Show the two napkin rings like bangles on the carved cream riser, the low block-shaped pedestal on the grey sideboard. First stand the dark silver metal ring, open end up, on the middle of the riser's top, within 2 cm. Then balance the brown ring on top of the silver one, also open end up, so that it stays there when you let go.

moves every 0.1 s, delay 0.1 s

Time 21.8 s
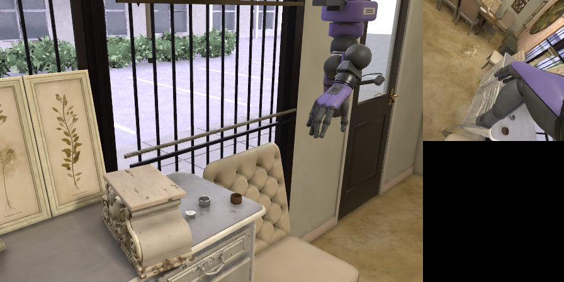C519 R588582513500600498421499439093t515490622i521603619m504605623r487605619l472601598e613581592

hold
B504500500
B515500500
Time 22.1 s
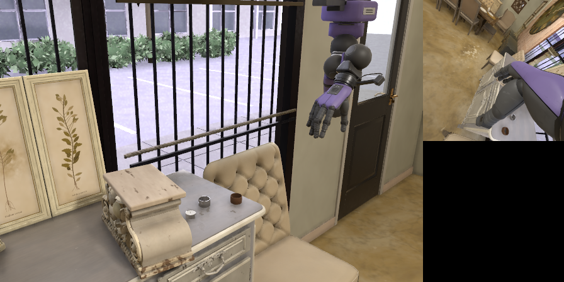C519 R588582513500600498421499439093t515490622i521603619m504605623r487605619l472601598e613581592

B530499500
B544499500
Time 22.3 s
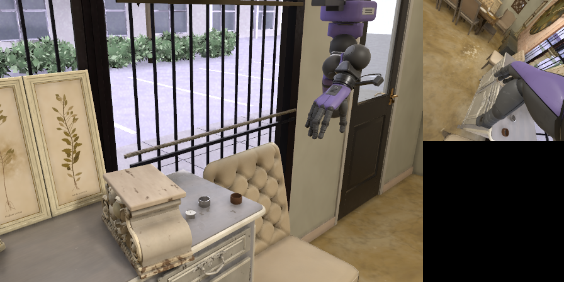C519 R585582510500600498421499439093t515490622i521603619m504605623r487605619l472601598e611581590

B555499500
B561498500
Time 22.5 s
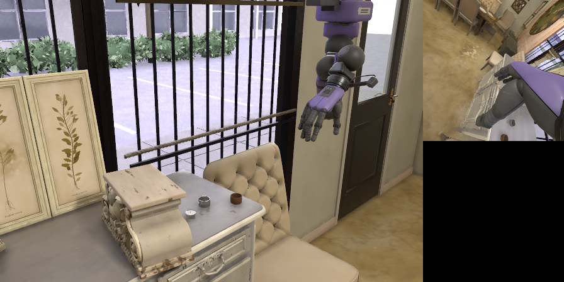C519 R578582504500600498421499439093t515490622i521603619m504605623r487605619l472601598e605581585

B563498500
B561499500
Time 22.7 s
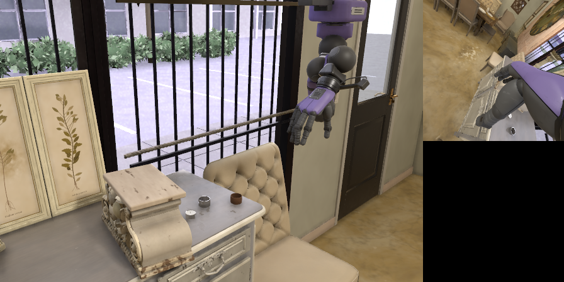C519 R568582495500600498421499439093t515490622i521603619m504605623r487605619l472601598e596581577

B554499500
B543498500
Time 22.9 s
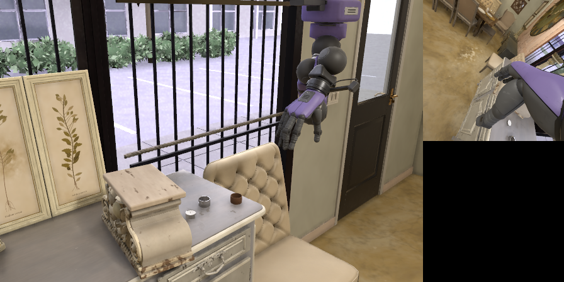C519 R559581486500600498421499439093t515490622i521603619m504605623r487605619l472601598e586581568

B529499500
B514500500
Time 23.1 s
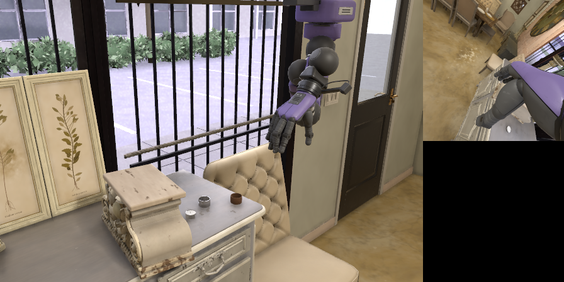C519 R553581481500600498421499439093t515490622i521603619m504605623r487605619l472601598e579581561

hold
hold
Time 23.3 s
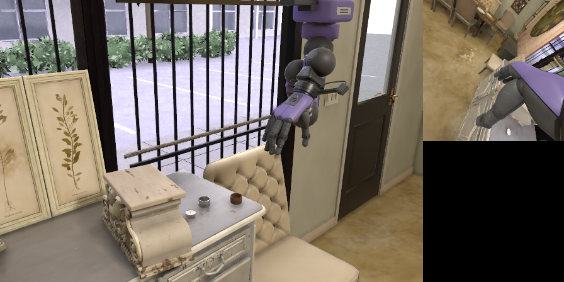C519 R551581479500600498421499439093t515490622i521603619m504605623r487605619l472601598e576581559

hold
hold
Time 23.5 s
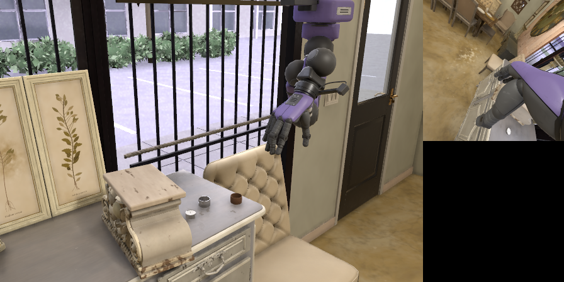C519 R552582480500600498421499439093t515490622i521603619m504605623r487605619l472601598e576581559

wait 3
Ri501500500m501500500r500487503l500496502
Ri502500500r500461499l501477507
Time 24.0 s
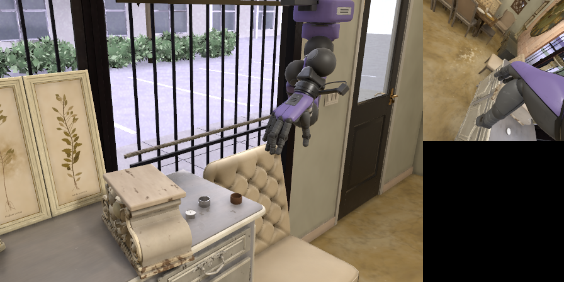C519 R551582480500600498421499439093t515490622i521603619m504605623r487605620l472601598e577581559

Rm502500500r502436478l506449499
Ri502500500r503442462l509441480
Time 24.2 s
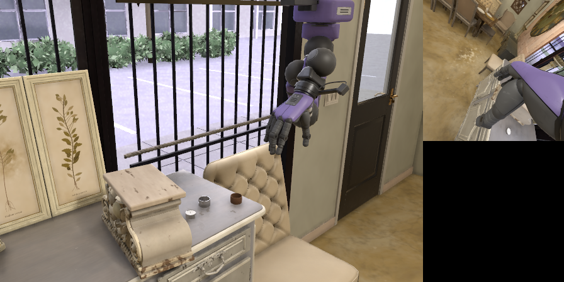C519 R551582480500600498421499439093t515490622i523603619m505605623r487581622l472589604e576581559

Rr503464461l508454468
Rr502487475l505479475
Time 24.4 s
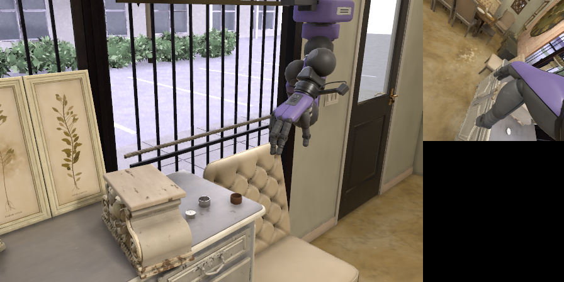C519 R551582480500600498421499439093t515490622i524603619m506605623r490539596l478546594e576581559

Rl503494488
R499501501t500503500i500498501m500498500r501499495l502498493
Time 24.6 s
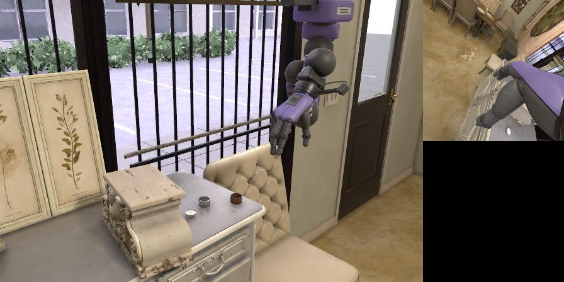C519 R551582480500600498421499439093t515490622i524603619m506605623r491532581l480534577e576581559

R493509509497500499500t500511500i500491503m500489500
R485520519493501498500t500512500i500490503m500488500
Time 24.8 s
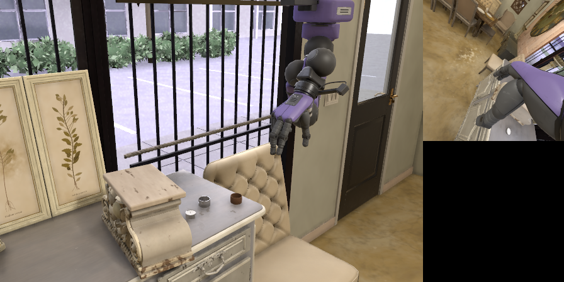C519 R551582480500600498421499439093t515492622i524602620m506604623r491532579l481533574e576582559

R477530531491502497500t500511500i500490503m500488500
R473534536489503496500t500504500i500498500m500498500l501500499
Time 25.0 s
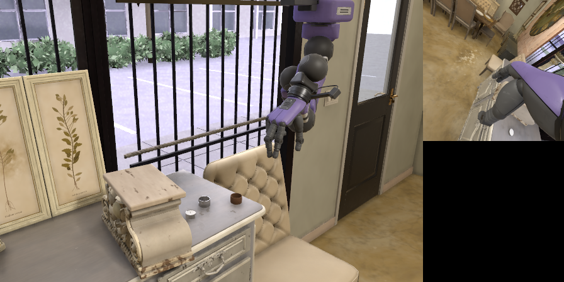C519 R547587484502600492420497440079t515500622i524595622m506595623r492532578l481533571e575587563

R472536541489503496500t500517500i499492501m500492500r500499497l501499497
R473536542490504496500t500503500i500497501m500497500r500499500l501500500
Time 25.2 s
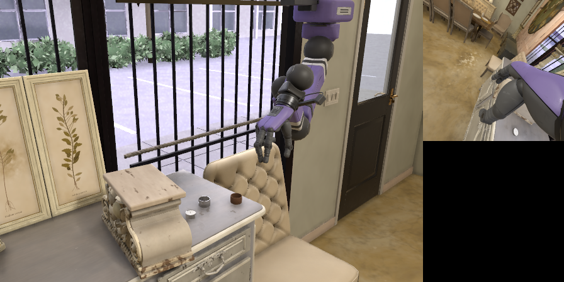C519 R542594492505599484419494442074t515503622i524593622m506593623r492532578l481533571e574597572

R474535542490504496500t500512499i499492501m500492499r500499499l501500499
R475535543491505497500t500495500i500501500m500501500r499500502l501500501
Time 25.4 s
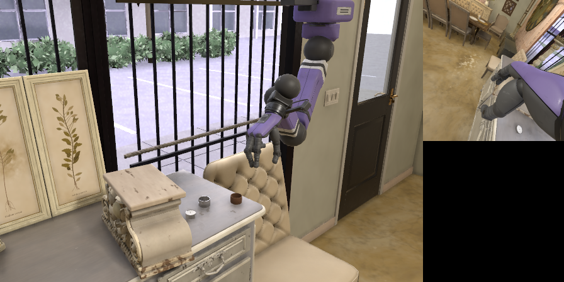C519 R536601500507597477417493444063t515511622i524588623m506588623r492531577l482532570e574607583

R476535544492506497500i500501500m500501500
R477533544493507497500
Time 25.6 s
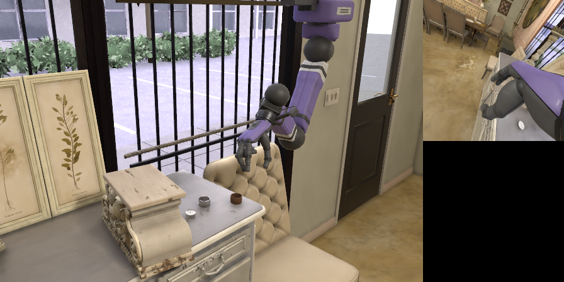C519 R531608509508595471415491448061t515511622i523587623m506587623r491531578l482532570e575614594

R477533545493508497500
R477532546494509498500
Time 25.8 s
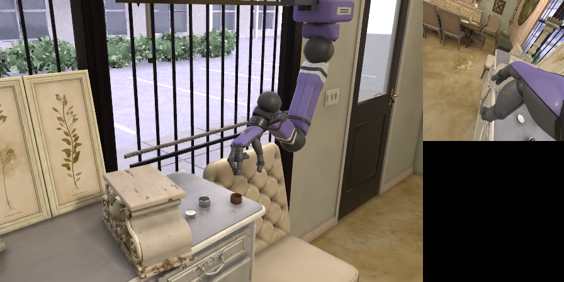C519 R527615517509594466413491452067t515507622i524589623m506589623r491531579l482532570e579620603

R478531545495510498500
R479530545496511499500
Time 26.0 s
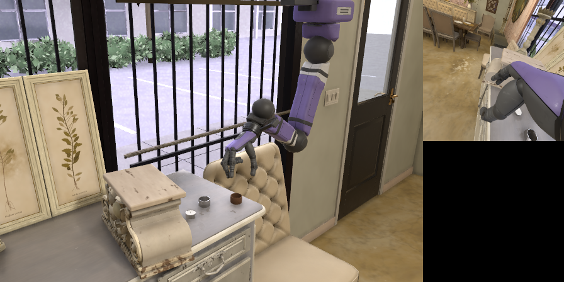C519 R522622526508592461409490459067t515506622i524589623m506589623r491531579l482532570e583624612

R479530545497512499500
R479531547499513499500
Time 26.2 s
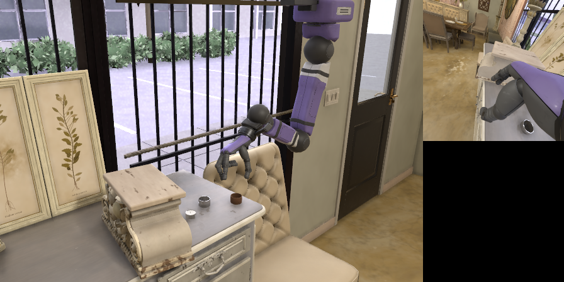C519 R518628535506591458406490466067t515506622i524589623m506589623r491531579l482532570e588626619

R479531547500514500500
R479532548500515500500
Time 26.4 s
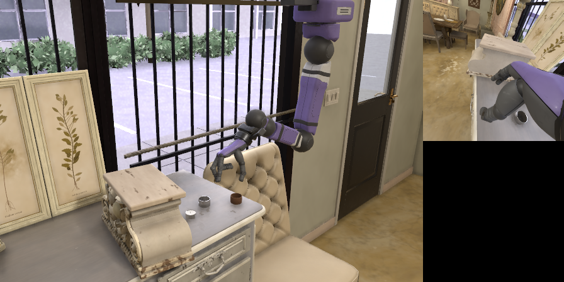C519 R513634544503590457404491475067t515506622i524589623m506589623r491531579l482532570e593628625

R481533547501516500500
R480532547501516500500
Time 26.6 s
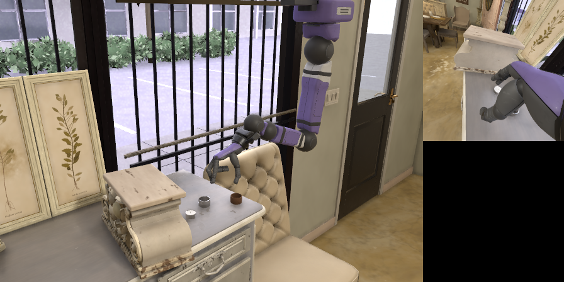C519 R509641554499590456401491485067t515506622i524589623m506589623r491531579l482532570e598629629

R482532546502517500500
R482532546502517500500
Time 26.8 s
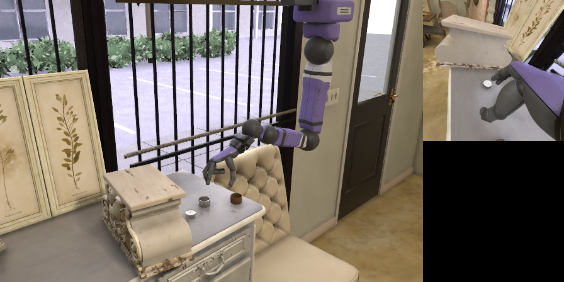C519 R505647564494590457400492496067t515506622i524589623m506589623r491531579l482532570e601629632

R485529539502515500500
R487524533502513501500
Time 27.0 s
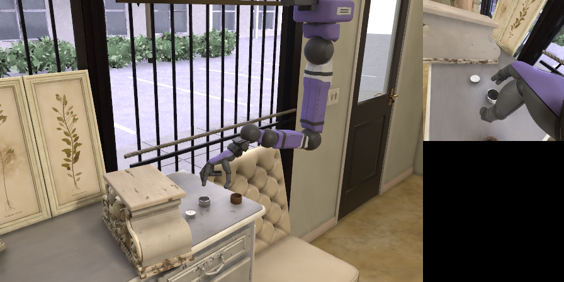C519 R502654573489591460401492508067t515506622i524589623m506589623r491531579l482532570e604630634

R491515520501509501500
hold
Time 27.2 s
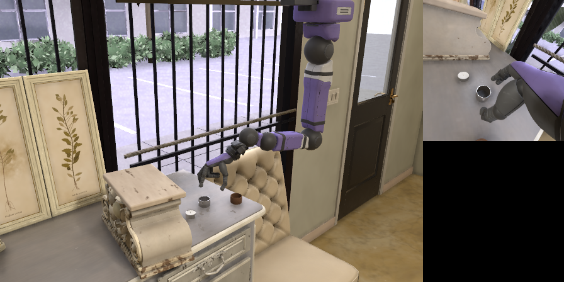C519 R499658579485591462402491516067t515506622i524589623m506589623r491531579l482532570e605630635

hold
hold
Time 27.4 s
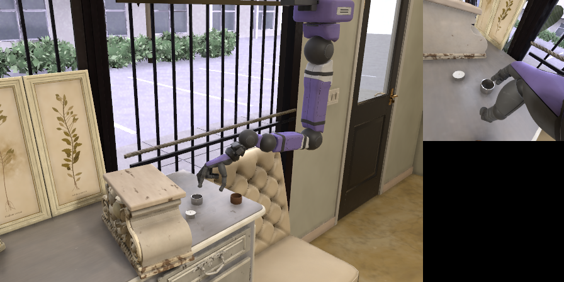C519 R498659580485591462402491518067t515506622i524589623m506589623r491531579l482532570e605630635

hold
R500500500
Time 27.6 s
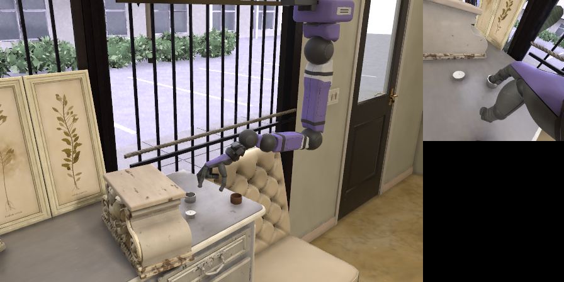C519 R498659580484591462402491518067t515506622i524589623m506589623r491531579l482532570e605630635

R499500501
R491500505
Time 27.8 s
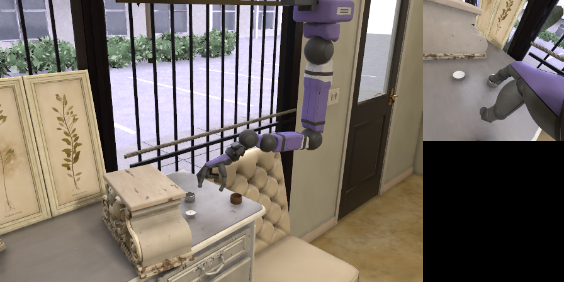C519 R498659580485591462402491518067t515506622i524589623m506589623r491531579l482532570e605630635

R481500509
R471500513
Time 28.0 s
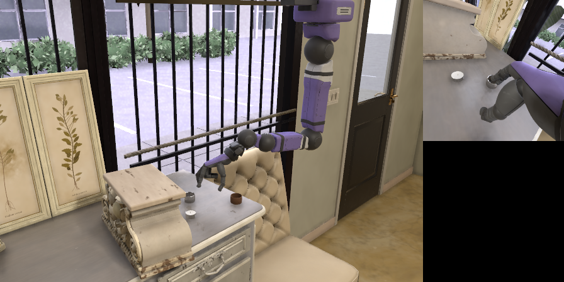C519 R496659581485591462402491518067t515506622i524589623m506589623r491531579l482532570e605630635

R468500515
R471500515
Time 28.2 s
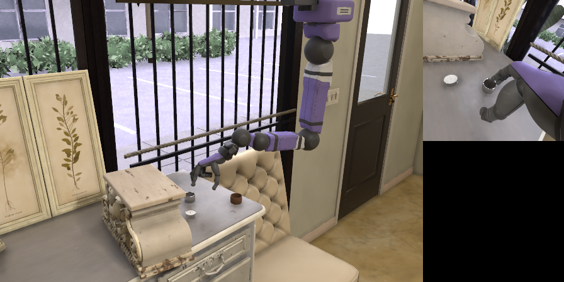C519 R490659584485591462402491518067t515506622i524589623m506589623r491531579l482532570e602629633

R478500511
R488500506
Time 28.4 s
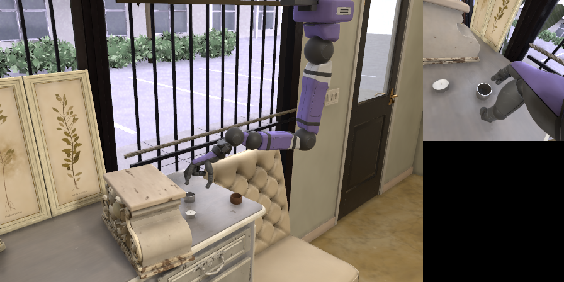C519 R484659587484591462402491518067t515506622i524589623m506589623r491531579l482532570e598629632

hold
R500500501
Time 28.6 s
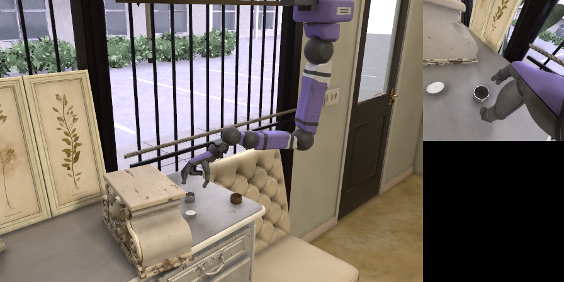C519 R482659588484591462402491518067t515506622i524589623m506589623r491531579l482532570e596629632

hold
R499500500t500504500i500499500m500497500
R493505498i500497500m500496500
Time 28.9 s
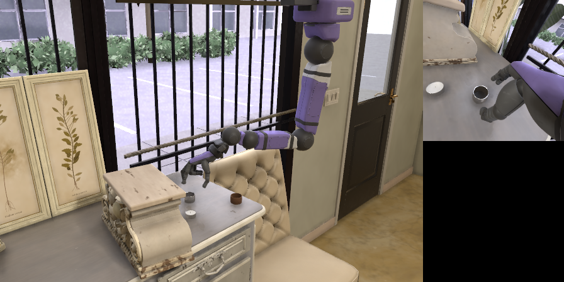C519 R482659588484591462402491518067t515506622i524589623m506589623r491531579l482532570e596629632

R486511495i500496500
R487518492t500506499i500498500r500500499
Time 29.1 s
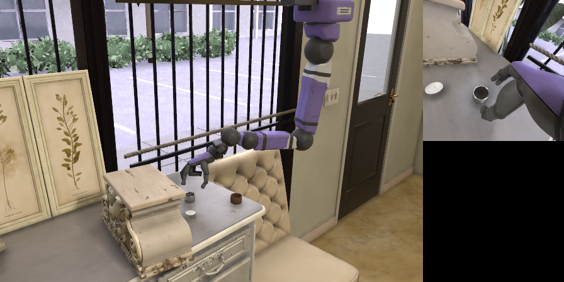C519 R480660588484591462402491518062t515509622i523587623m506586623r491531579l482532570e595629631

R493522489t500500499i500499500
R498521489t500503499i500497500m500497499
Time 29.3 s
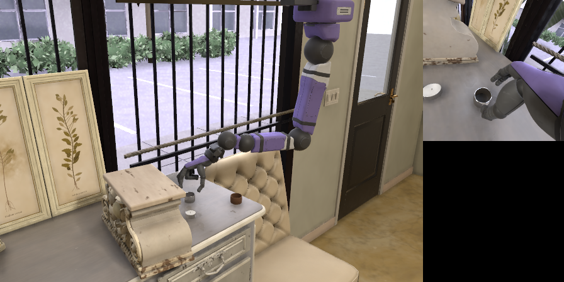C519 R478664586484591462402491518058t515512622i523585623m506585623r491531578l482532570e592628630

R498516491t500497500i500499500m501500500l500501501
R499510495m500501500
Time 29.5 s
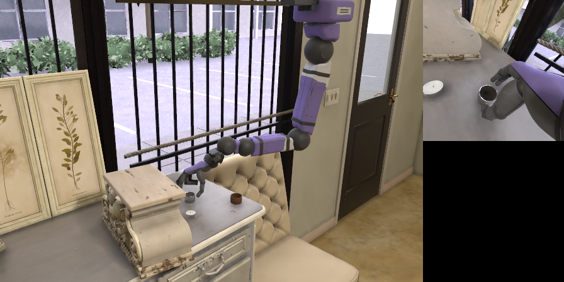C519 R477668583484591462402491518057t515512621i523584623m506584622r491531578l482532570e591628630

Ri500501500
Rm500501500
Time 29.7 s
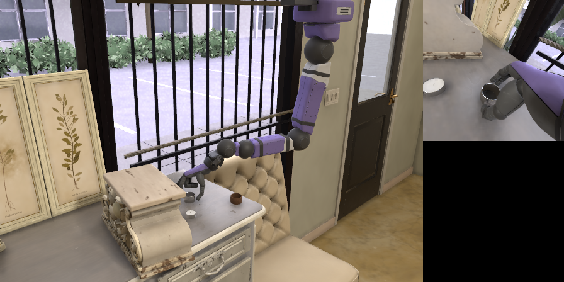C519 R477670582484591462402491518059t515510622i523584623m506585623r491531578l481532570e590628629

hold
Rt500502500i500497500m500497500
Rt500504500i500495500m500495500
hold
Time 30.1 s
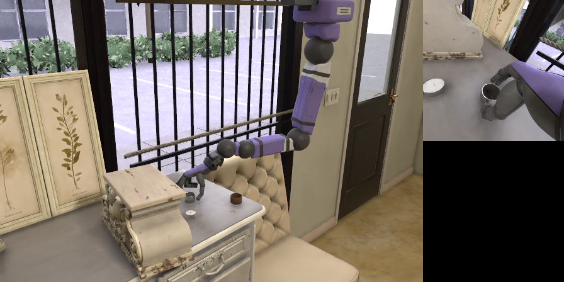C519 R477670582484591462402491518058t515511622i523583623m506584623r491531578l481532571e590628629

Rt500504500i500495500m500495500
Ri500495500m500495500
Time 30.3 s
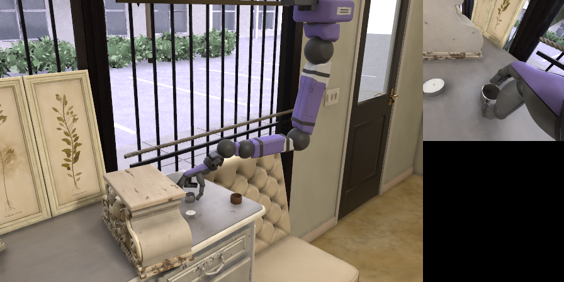C519 R477670582484591462402491518052t515513622i523580623m506581623r491531578l481532571e590628629

Ri500495500m500495500
Rt500502500i500495500m500495500
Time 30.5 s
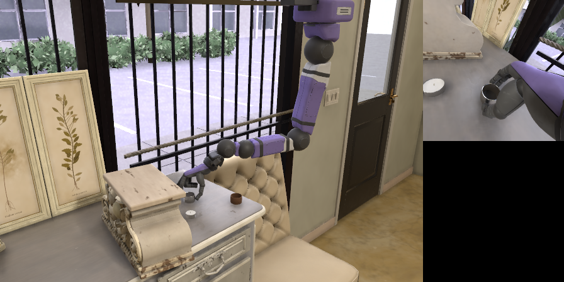C519 R477670583484591462402491518047t515515622i523577623m506578623r491531578l481532571e590628629

Rt500503500i500495500m500495500
Ri500495500m500495500
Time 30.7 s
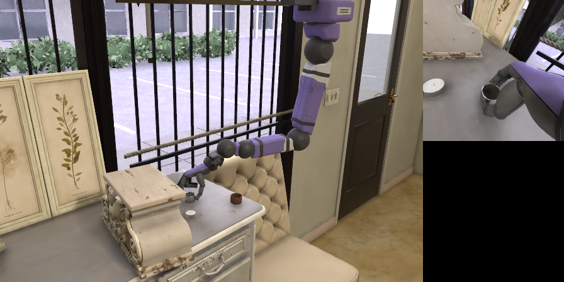C519 R477670583484591462402491518044t515516622i523574623m506575623r491531578l481532571e590628629

Rt500499500i501500500m500495500
Ri500501500m500495500
Rt500508499i500496499m500498499l501500499
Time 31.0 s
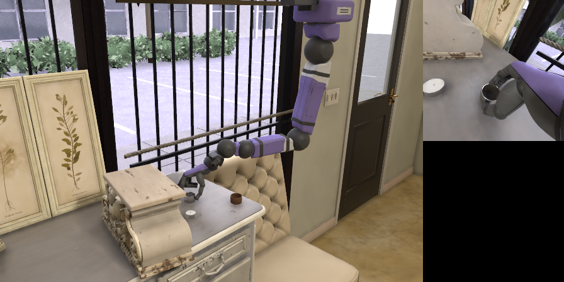C519 R477670583484591462402491518042t515515622i524573623m506572623r491531578l481532571e590628629

Rt501517497i499491499m500496498r501499496l502499496
Rt501524495i499488498m500492497
